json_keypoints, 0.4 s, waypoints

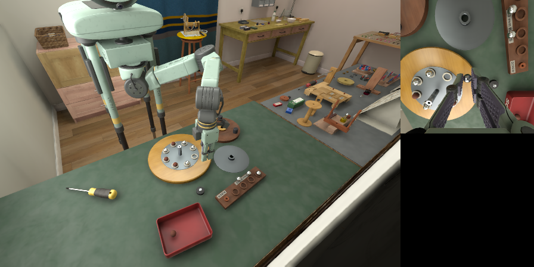R 713 70 93, 1 0 -100, 98 -19 1, 17. Base. Camera 1083 -218 619, -61 43 -67, 56 83 2
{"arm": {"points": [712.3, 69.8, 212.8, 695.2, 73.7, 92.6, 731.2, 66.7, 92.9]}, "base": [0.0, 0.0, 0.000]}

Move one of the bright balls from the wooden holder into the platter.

{"arm": {"points": [655.7, 60.0, 189.9, 641.0, 62.7, 69.9, 670.0, 57.0, 69.9]}, "base": [0.1, 0.0, 0.000]}
